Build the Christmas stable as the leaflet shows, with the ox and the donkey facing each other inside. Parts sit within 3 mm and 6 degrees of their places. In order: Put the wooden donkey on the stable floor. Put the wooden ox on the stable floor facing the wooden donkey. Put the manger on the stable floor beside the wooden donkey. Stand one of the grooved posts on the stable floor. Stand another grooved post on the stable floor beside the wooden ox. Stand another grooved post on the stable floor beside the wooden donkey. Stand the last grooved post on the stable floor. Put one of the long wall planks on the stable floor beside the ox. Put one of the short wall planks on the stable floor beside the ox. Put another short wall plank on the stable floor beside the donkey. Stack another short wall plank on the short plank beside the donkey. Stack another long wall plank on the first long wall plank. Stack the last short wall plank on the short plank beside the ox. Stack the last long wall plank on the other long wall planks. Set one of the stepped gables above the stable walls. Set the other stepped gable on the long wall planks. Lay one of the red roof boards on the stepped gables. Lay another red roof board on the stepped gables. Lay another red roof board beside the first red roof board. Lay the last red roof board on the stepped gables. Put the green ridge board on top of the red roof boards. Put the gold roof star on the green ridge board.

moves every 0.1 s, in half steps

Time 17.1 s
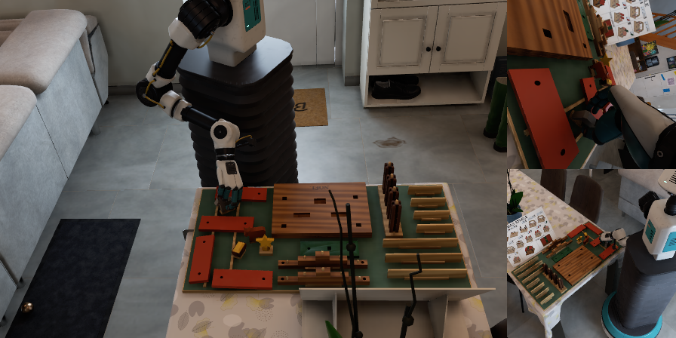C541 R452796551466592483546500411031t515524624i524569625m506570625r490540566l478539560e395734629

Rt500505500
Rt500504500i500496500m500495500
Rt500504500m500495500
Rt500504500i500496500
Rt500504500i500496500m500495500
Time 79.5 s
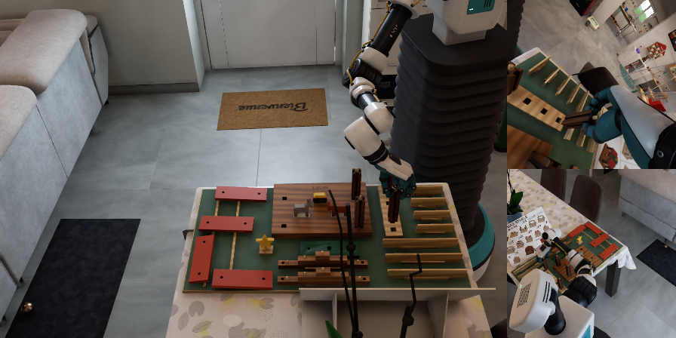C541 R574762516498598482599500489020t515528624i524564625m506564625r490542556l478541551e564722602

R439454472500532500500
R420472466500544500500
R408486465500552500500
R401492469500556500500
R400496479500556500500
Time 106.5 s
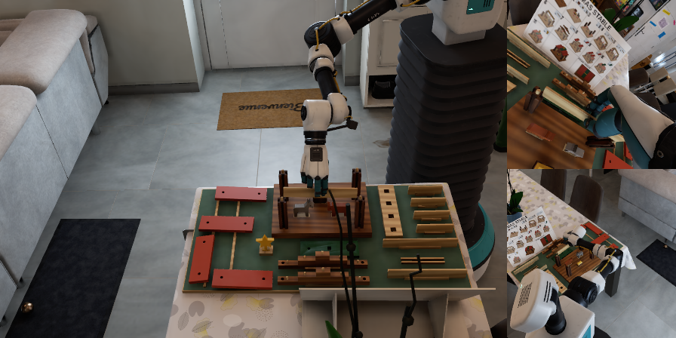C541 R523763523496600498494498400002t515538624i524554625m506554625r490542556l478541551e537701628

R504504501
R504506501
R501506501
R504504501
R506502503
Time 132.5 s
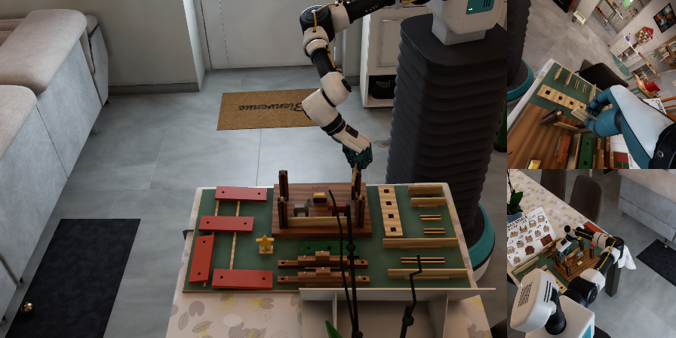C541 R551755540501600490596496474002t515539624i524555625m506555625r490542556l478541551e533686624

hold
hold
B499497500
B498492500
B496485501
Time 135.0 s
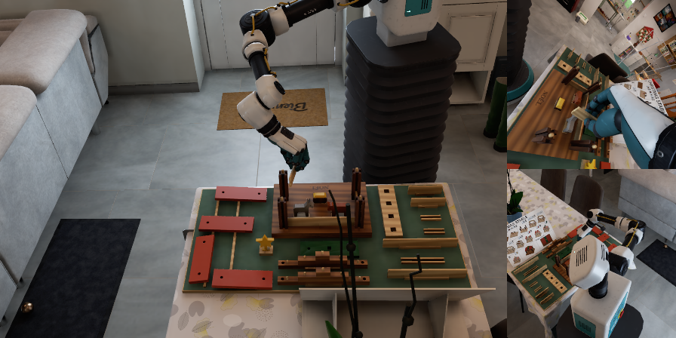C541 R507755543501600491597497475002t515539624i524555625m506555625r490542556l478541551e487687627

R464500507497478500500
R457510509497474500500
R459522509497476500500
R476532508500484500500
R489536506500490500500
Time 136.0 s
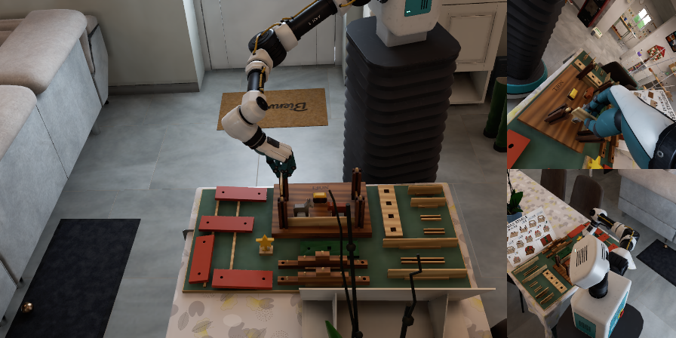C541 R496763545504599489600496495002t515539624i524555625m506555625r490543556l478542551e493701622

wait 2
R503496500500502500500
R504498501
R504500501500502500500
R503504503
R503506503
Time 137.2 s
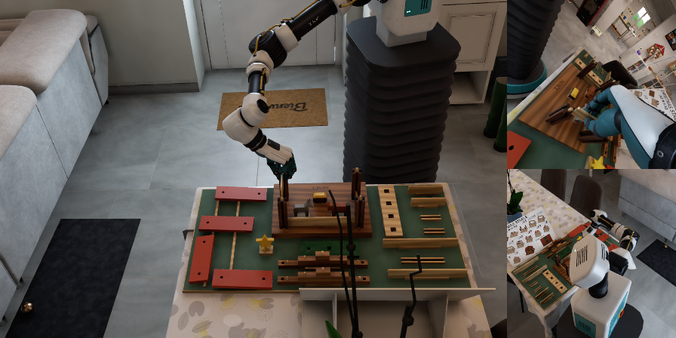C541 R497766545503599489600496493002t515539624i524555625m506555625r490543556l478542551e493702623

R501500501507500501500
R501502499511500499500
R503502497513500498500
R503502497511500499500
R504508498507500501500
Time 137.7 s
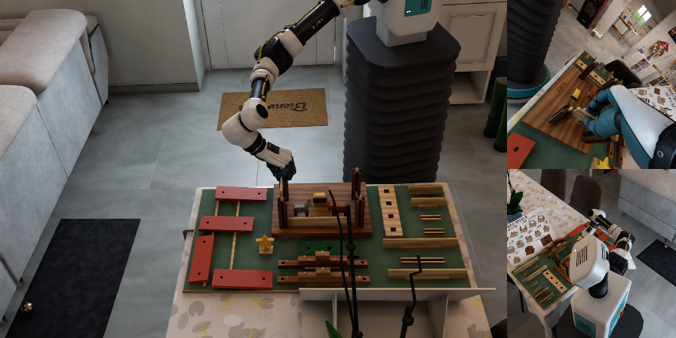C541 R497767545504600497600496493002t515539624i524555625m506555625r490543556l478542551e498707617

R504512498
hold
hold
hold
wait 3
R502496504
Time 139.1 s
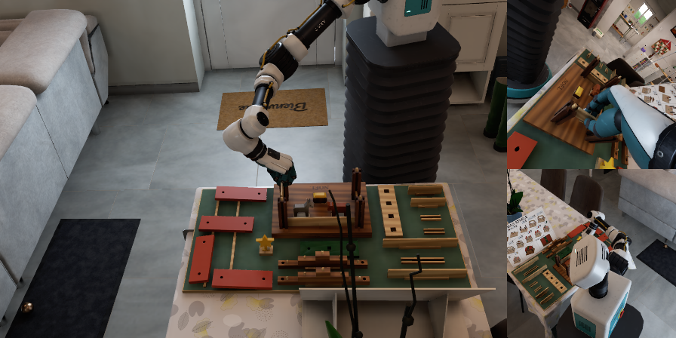C541 R496773545504600499600496493002t515539624i524555625m506555625r490543556l478542551e502711614

R503560500
R503562500
R503560503
R503550503
R503538503
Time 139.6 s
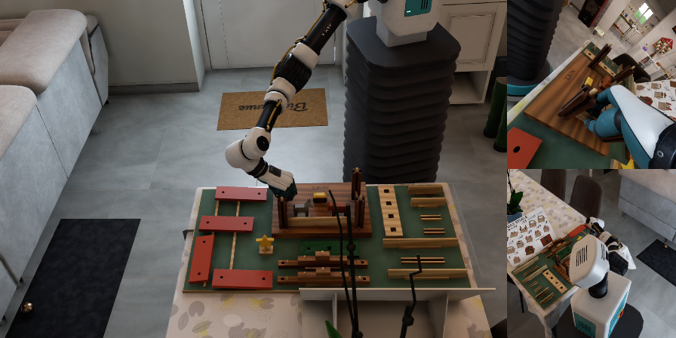C541 R496788544504600499600496493002t515539624i524555625m506555625r490543556l478542551e512715605

R503524503
R504512504
R504502504
hold
hold
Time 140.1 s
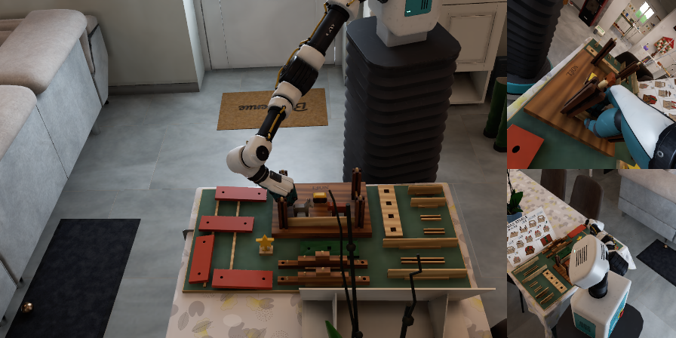C541 R496793544504600499600496493002t515539624i524555625m506555625r490543556l478542551e515714600

Rt501507498i499496499m500496499
Rt500502499i500499499m500499499
Rt500499500i500501500m500501500
Rt500497500i500503500m500503500
Rt500496500i500504500m500504500
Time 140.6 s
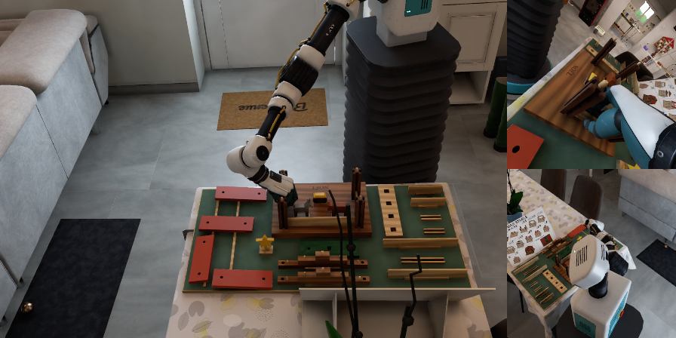C541 R496793544504600499600496493006t514536624i524557625m507557625r490543556l478542551e515714600

hold
Rm500503500r500499502l500499501
Ri500502500r500500504l501498505
Rt501499500r500499504l500498503
R504492504r500497505l501498505
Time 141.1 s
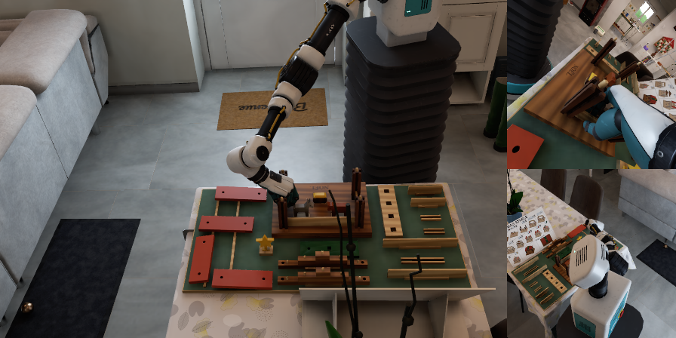C541 R496793544504600499600496493013t515533624i524561625m507561625r490542560l478540554e515714600

R502488504r500497504l500500503
R502472504r500499504l500500503
R504452504r500501503l500500502
R505428507500502500500r500500502
R506410505500504500500t500496500i500504500m500504500r500500502l501500501
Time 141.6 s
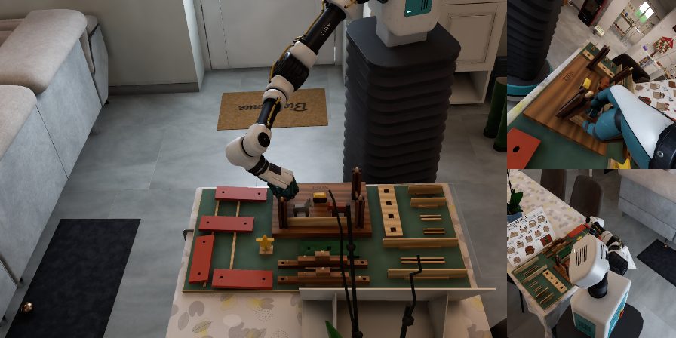C541 R497783544503600499600497492013t515533624i524561625m507561625r490540565l478539558e509715609

R513400506500510500500l501500501
R524404509500518500500
R535428512500528500500
R542456514499534499500
R545478513499536499500
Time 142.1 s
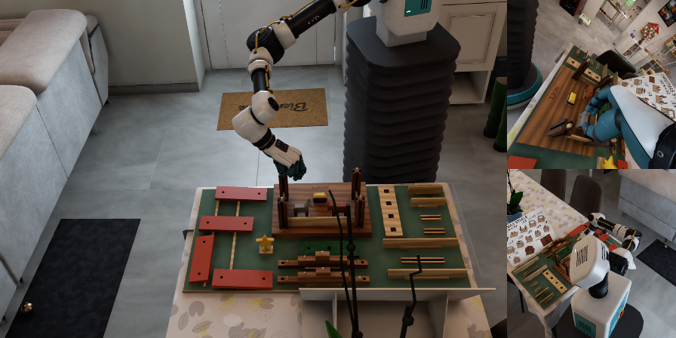C541 R503766546502600499597498475021t515529624i524565625m507565625r490540566l479539559e492701626

R543488512500534500500i500500501
R534494510500528500500
R524496506499520499500
R514496502499512499500
R507496501
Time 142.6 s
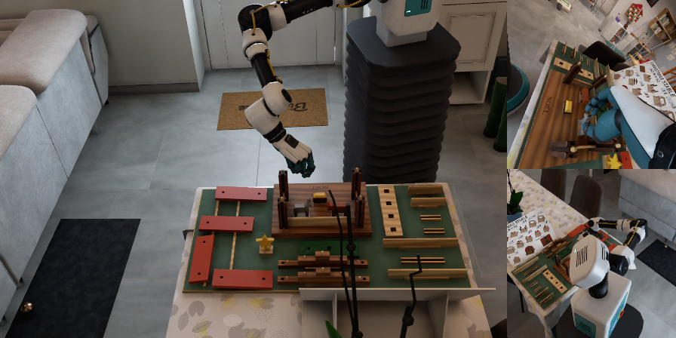C541 R510765548502600498589497455021t515529624i524565626m507565625r490540566l479539559e485683630

hold
hold
B501502500
B505509500
B510520500
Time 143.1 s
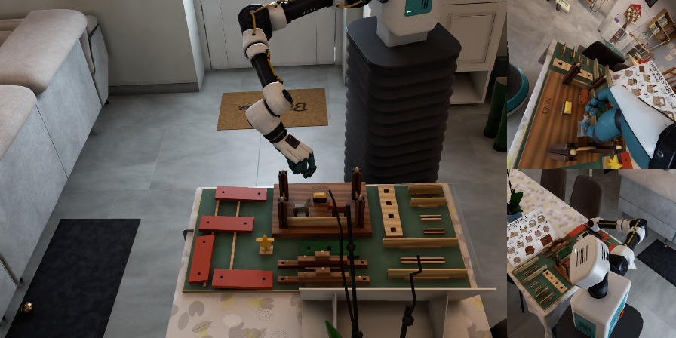C541 R511766548503600498589497455021t515529624i524565626m507565625r490540566l479539559e487683629

B516531500
R513494498 B522541501
B526549501
B529554500
B530557500
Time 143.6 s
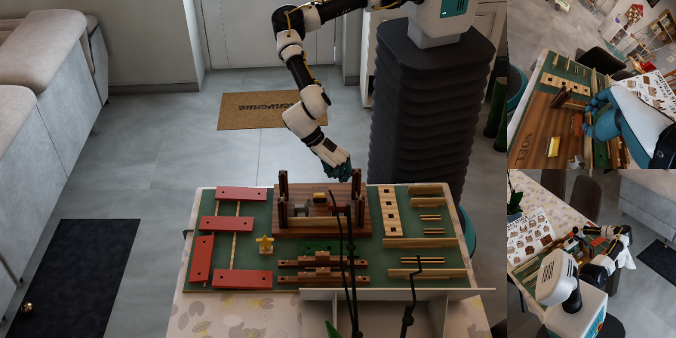C541 R537765541502600498590497456021t515529624i524565626m507565625r490540566l479539559e511683622

B530556501
B528553501
B525548501
B520539500
B516529500
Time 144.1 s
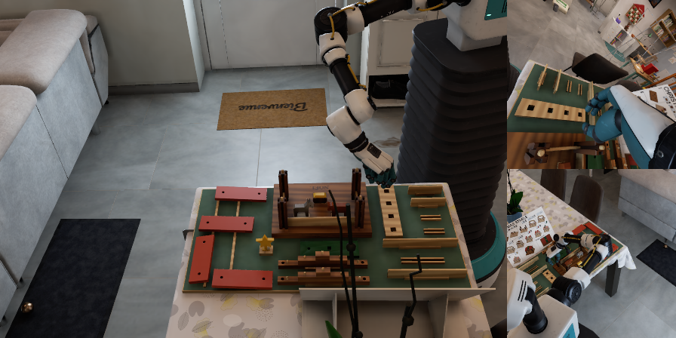C541 R568765531502600498590498456021t515529624i524565626m507565625r490540566l479539559e540683613

B510517500
hold
hold
hold
hold
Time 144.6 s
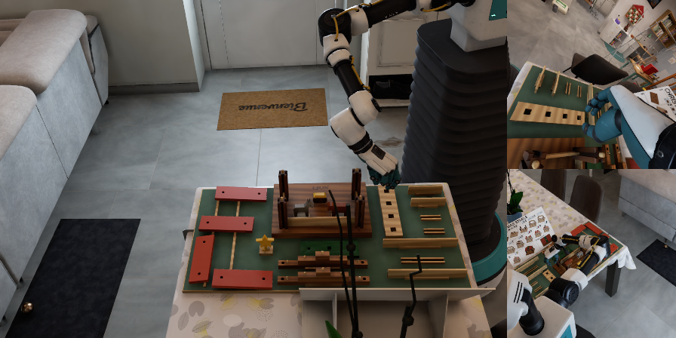C541 R569766531503600498589497455021t515529624i524565626m507565625r490540566l479539559e545683611

hold
hold
hold
hold
hold
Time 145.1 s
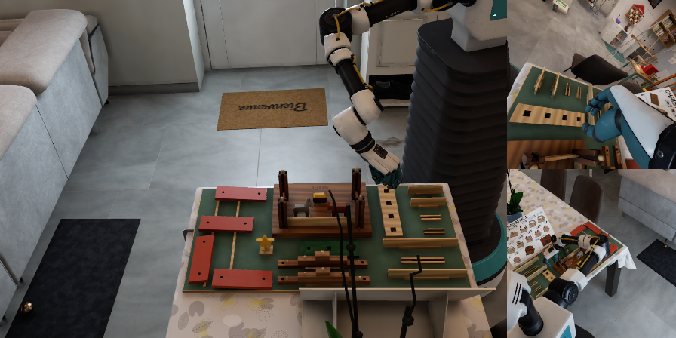C541 R570765530502600498590497456021t515529624i524565626m507565625r490540566l479539559e545683611

R515514513504510501500
R529532524507520504500
R541542529509526505500
R544538526507528504500
R544532523504528504500
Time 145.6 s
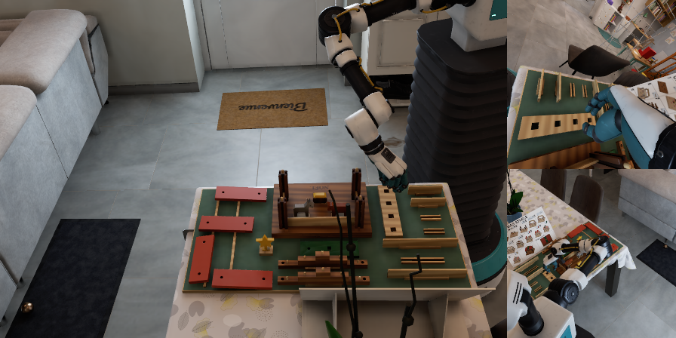C541 R577774536500600504580503440021t515529624i524565626m507565625r490540566l479539559e544683613

R543528521504528504500
R545524516503528503500
R546522515503530503500
R550518513500534503500
R554516512499538504500
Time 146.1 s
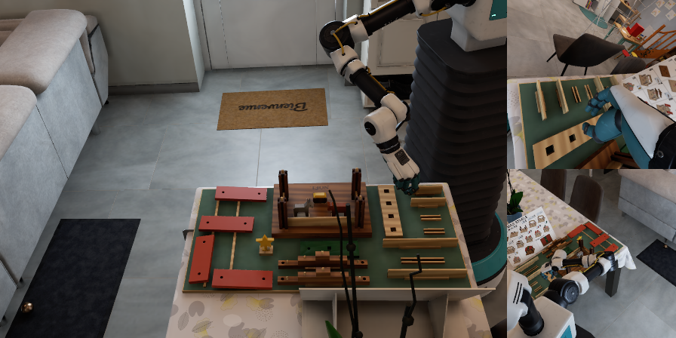C541 R588780540499600507561506421021t515529624i524565626m507565625r490540566l479539559e547700624

R561512510497544506500
R566506508496550504500
R564498507494554503500
R563494505493554502500
R555496504494552500500
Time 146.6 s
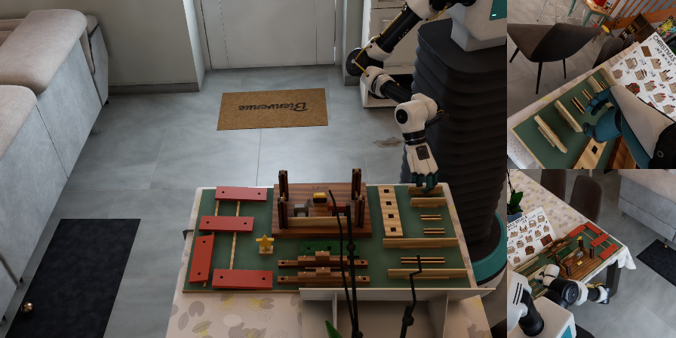C541 R602781542499600504525504403021t515529624i524565626m507565625r490540566l479539559e572733640

R547502505494548500500
R536518503494538500500
R527534503496528502500
R516540501499516501500
R509540502499508501500
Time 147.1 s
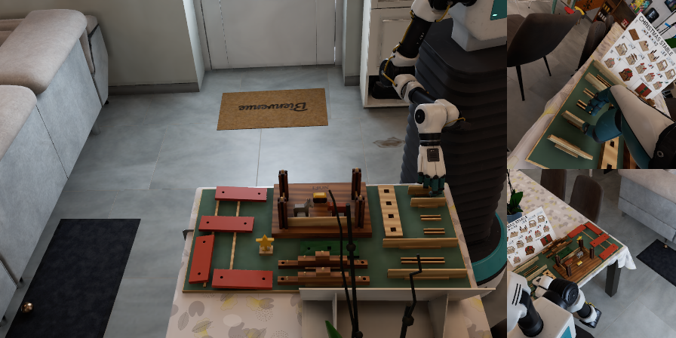C541 R611788543500600500494500400021t515529624i524565626m507565625r490540566l479539559e601746646

R503526500
R501512501
R501500499500500500500
hold
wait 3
R503500497
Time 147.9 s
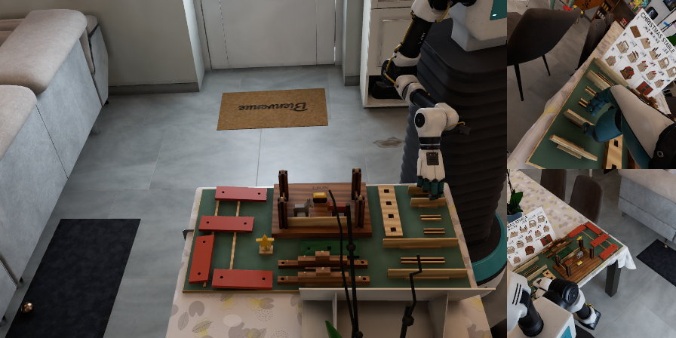C541 R611791543500600500493500400021t515529624i524565626m507565625r490540566l479539559e603747647

hold
hold
hold
R503514500
R504530498
R504540498
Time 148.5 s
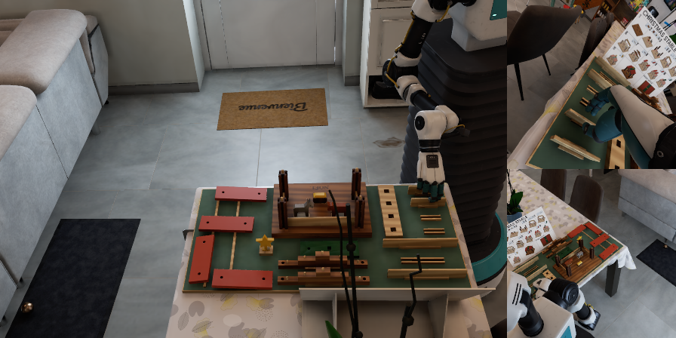C541 R611794543500600500493500400021t515529624i524565626m507565625r490540566l479539559e604747646

R503538500
R503524500
hold
hold
Rt500504501i500494500m500495500
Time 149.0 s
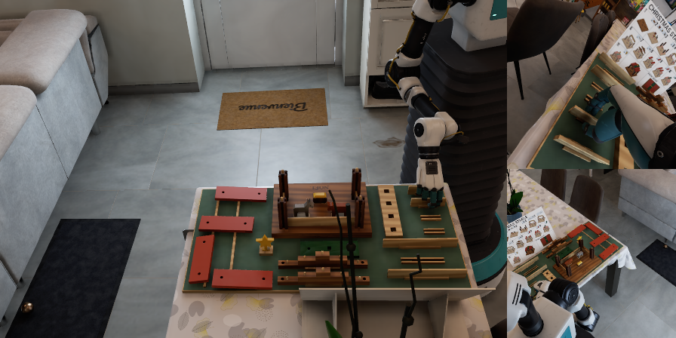C541 R611799543500600500493500400021t515529624i524565626m507565625r490540566l479539559e606748646

hold
Rt500504500i500493499m500495500
Rt500506500i500493500m500495500
Ri500494500m500495500
Rt500505500i500495500m500495500
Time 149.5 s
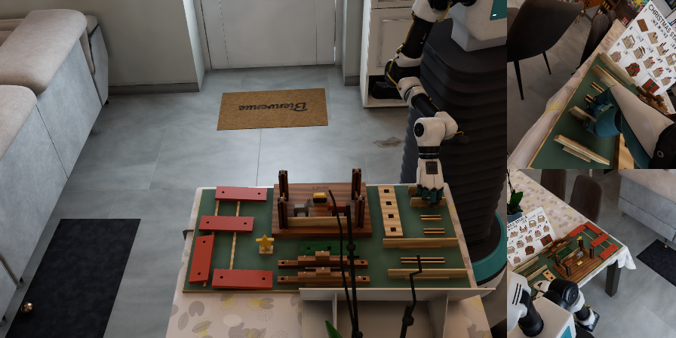C541 R611799542500600500493500400005t515536625i524555626m507556625r490540566l479539559e606748646

Rm500495500
Rt500500499i499498499m500495500
Rt500506498i499496499m499499499r500500499
Rt501511496i498495498m499498498r500500497l500500498
Rt501515495i499494498m499497497
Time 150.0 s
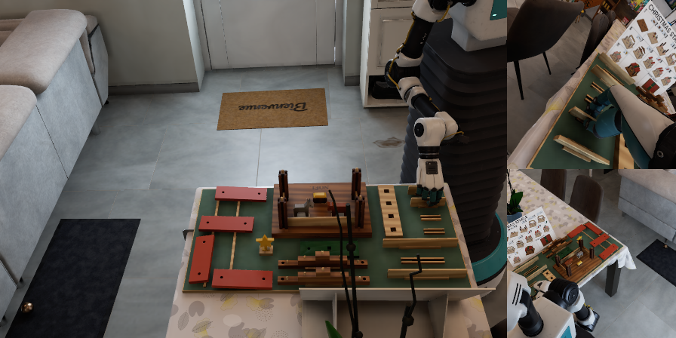C541 R611799542500600500493500400002t515537624i524554626m506555625r490540565l479539558e606748646

Rt501513496m500495497r500500497l500500497
R501494501i499493497r500500497
R501484501r500500497l501501498
R503472500r500500497l501501498
R503468500
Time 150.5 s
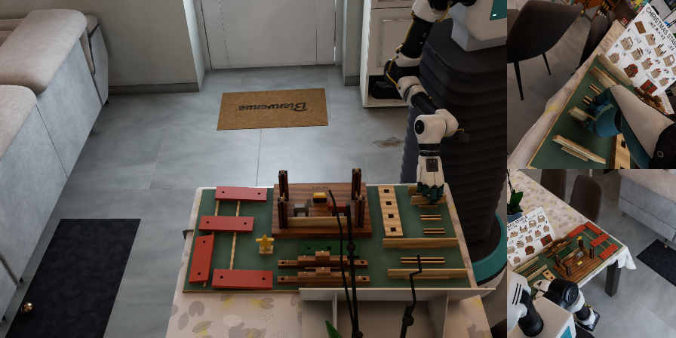C541 R611796543500600500493500400002t515537624i525553625m507555625r490540560l479540555e605747647

R503472500r500500497l500500498
hold
R501492499r500501497l500500498
hold
hold
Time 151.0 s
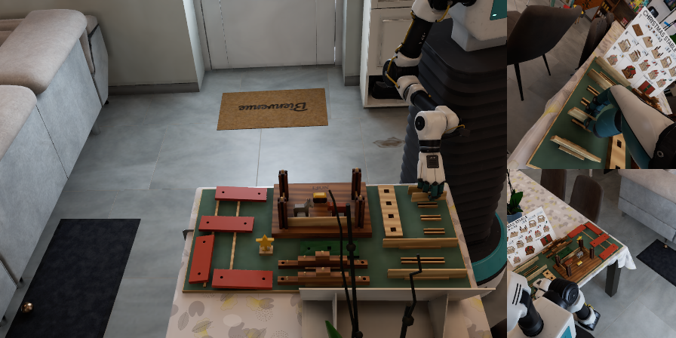C541 R611793543500600500493500400002t515537624i525553625m507555625r491541557l479540552e604747646

Rr499501499l500501499
R501484499501502501500
R500456497
R488424492500506500500t502512496r500502499
R472400483500512500500
R450392471500522500500
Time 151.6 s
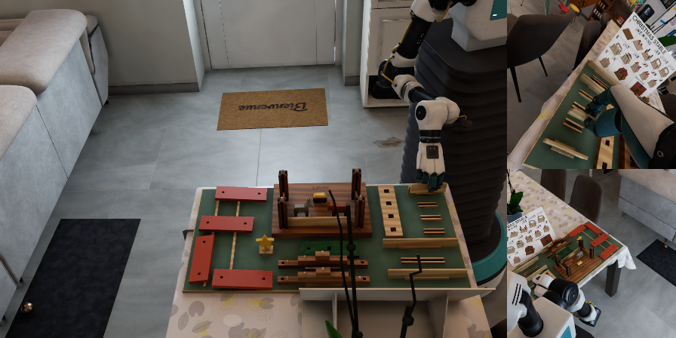C541 R608780541500600500489500401002t515537624i525553625m507555625r490543556l478541551e598746643

R429402462501530501500
R407420456502538504500
R393436454502544504500
R385454457500548503500
R379468461500552503500
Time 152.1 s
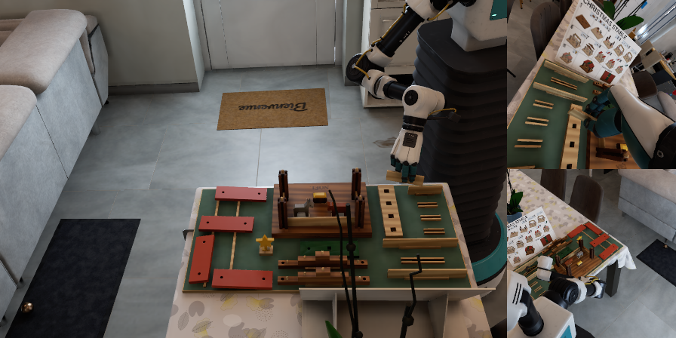C541 R587763532498600501461500408002t515537624i525553625m507555625r490543556l478541551e568729627

R375476468502554504500
R371478475502554504500
R372478484502554504500
R371480491502554504500
R371480499502554504500
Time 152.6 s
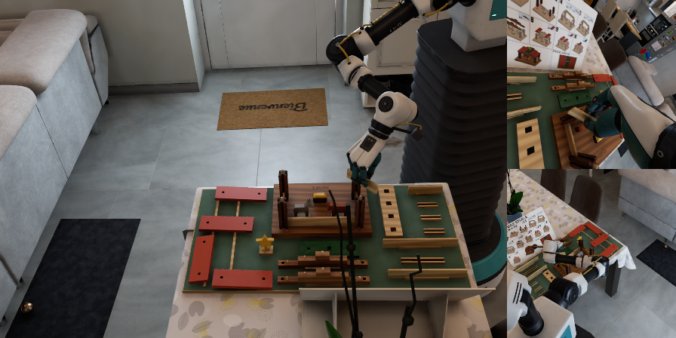C541 R552757525497600504421500439002t515537624i525553625m507555625r490543556l478541551e552708618

R369480508503554503500
R370480515503552503500
R371482523503552503500
R374488532503552503500
R374494537503552503500
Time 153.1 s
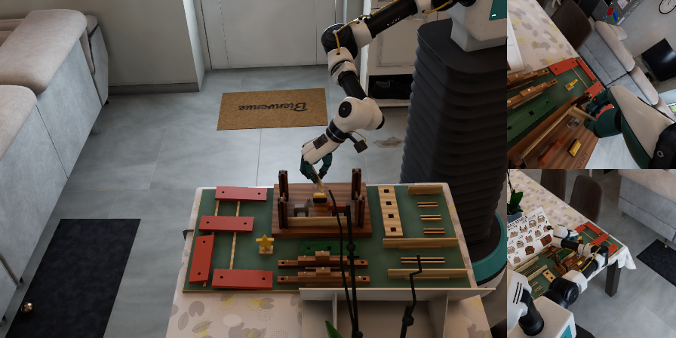C541 R518754529498600507402500482002t515537624i525553625m507555625r490543556l478541551e548697613

R387508541503546503500
R404524540503540503500
R434536532503528503500
R464542522501516501500
R489532509
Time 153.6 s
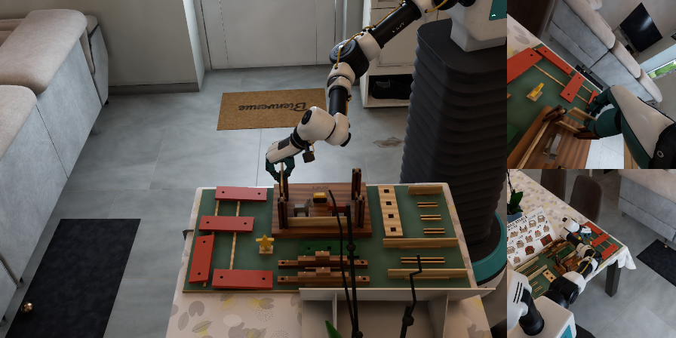C541 R496760537501600509401500513002t515537624i525553625m507555625r490543556l478541551e555707605

R500518503
R503504503500500503500
hold
hold
hold
hold
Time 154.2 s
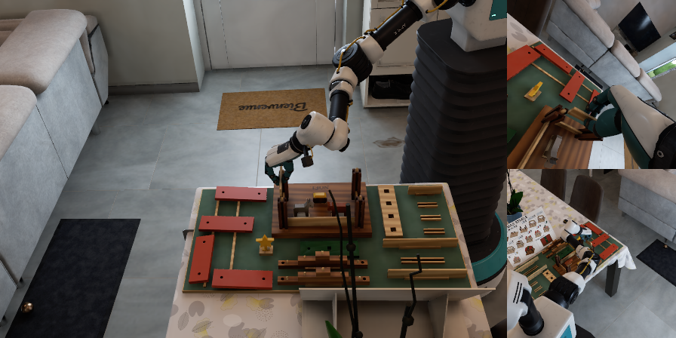C541 R495763538500600509401498513002t515537624i525553625m507555625r490543556l478541551e557709604

hold
hold
R504494504
hold
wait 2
R504498501501500499500
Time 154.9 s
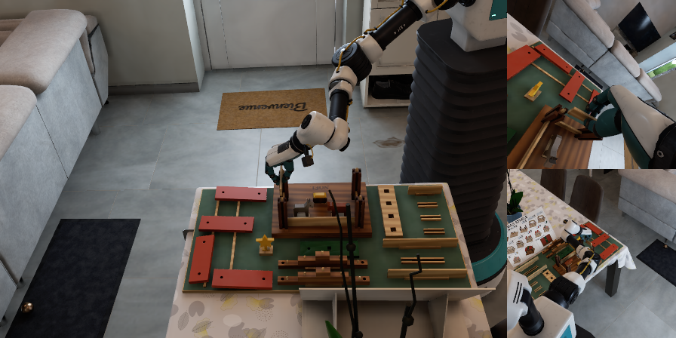C541 R495763538500600509401498513002t515537624i525553625m507555625r490543556l478541551e556709605

R507502501504500498500
R507504501
R504506501
R503504500
R504506501
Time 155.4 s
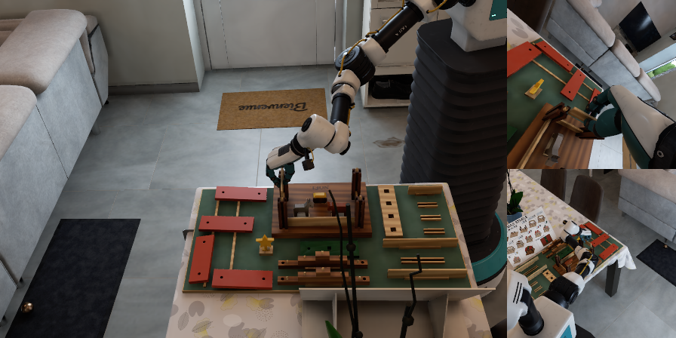C541 R496765537500599511401499513002t515537624i525553625m507555625r490543556l478541551e559711602

R503504500
R503502500
R501498499497500500500
R503498500t503512497m499494497
R502498504493500502500
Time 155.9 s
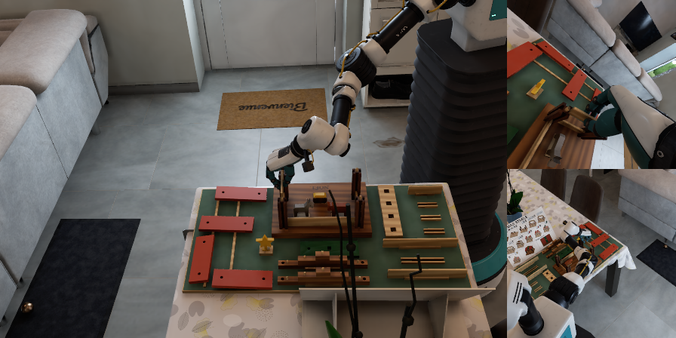C541 R496766537500600510401499513002t515537624i525553625m507555625r490543556l478541551e559712602

R503500506489500501500
R502500507487500502500
R505502507489500501500
R505508507
R503512506
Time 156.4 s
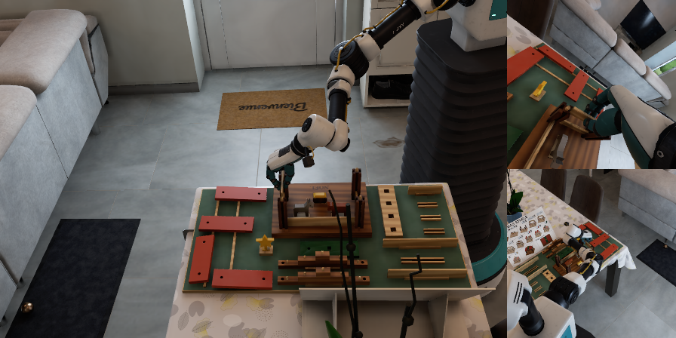C541 R496768538500600502401499513002t516538625i525553625m506555625r490543556l478541551e555709608

hold
hold
R504496501
hold
hold
R503514503
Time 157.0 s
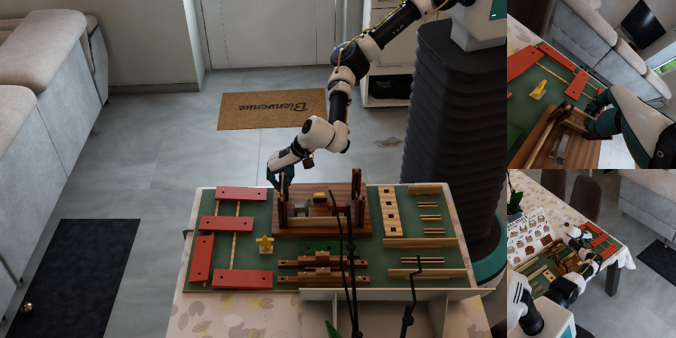C541 R496769538500600502401500513002t516538625i525553625m506555625r490543556l478541551e556710608

R503534503499500499500
R503550503
R501550501
R504544501
R504532501
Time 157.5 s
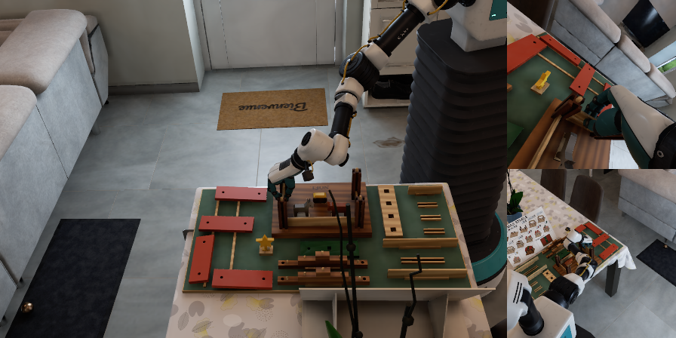C541 R496782538501600501401501513002t516538625i525553625m506555625r490543556l478541551e562717604

R503520503
R503512503
hold
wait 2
Rt501506498i499497499m500497499
Rt499500500i500500501m500499500
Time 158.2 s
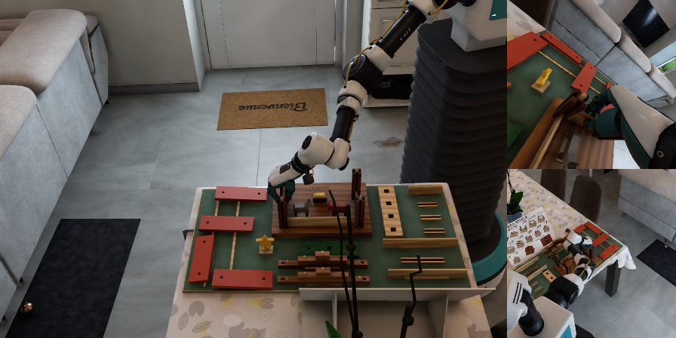C541 R496784538500600501401500513002t516537625i525553625m506554625r490543556l478541551e564719602

Rt500498500i500502500m500502500
Rt500496500i500505500m500504500
Rt500495500i501508500m500507500r500499502l500499502
Rt500496499i500507499r500496503l500499504
Rt500498499m500503500r500499505l500499503
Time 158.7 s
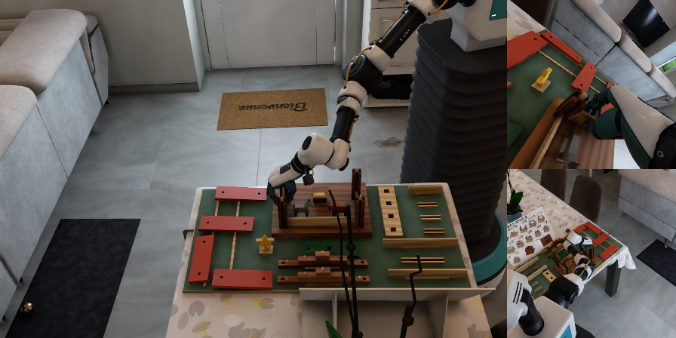C541 R496784538501600501401500513014t515532625i525561626m507561625r490542558l478541553e565719602

Ri499501499r500499503l501499505
Rt500501500i499500500r500501505
R501494501r500499505l501499504
R501478501r500499505l500500502
R501452501r500500502
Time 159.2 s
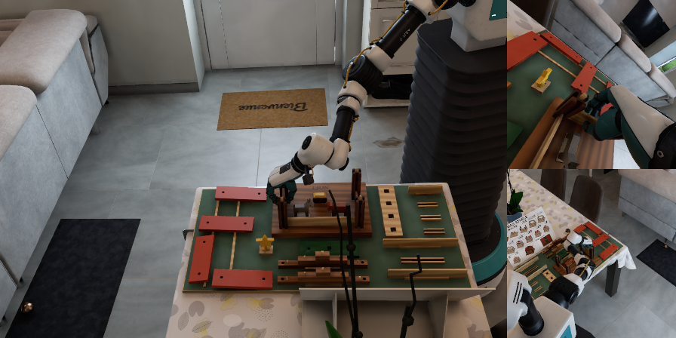C541 R496784538501600501401500513015t515532624i524562625m507561625r490540564l479539559e564718603

R508428500500498500500r500500501l500500501
R518412492500492500500
R537412480500482500500
R563422463500470500500
R588446448500460500500
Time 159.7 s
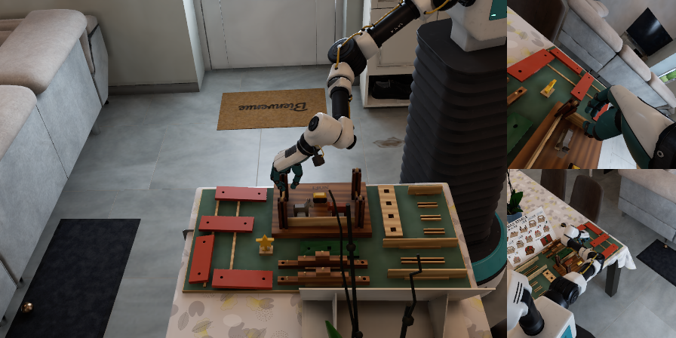C541 R503765534499600501400499501014t515532624i524562625m507561625r490540566l479539560e553707611

R604468435501450499500
R614486428500446497500
R615500424499444499500
R618508423499444499500
R617512425500444500500
